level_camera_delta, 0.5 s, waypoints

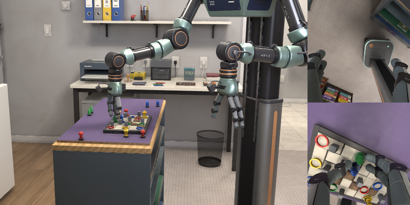R -165 401 1608, -2 100 2, -41 -3 91, 26, tips 0 -22 145, 12 21 147, -12 21 146. L 256 336 1292, 0 100 0, -43 0 90, 126, tips 0 75 145, 12 -74 147, -12 -74 147. Base. Camera 464, 0 21 98, 100 -1 0

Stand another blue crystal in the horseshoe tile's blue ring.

R526470552501503499501t500499500i500500499m500500500 L500500500500500500500 B500500500
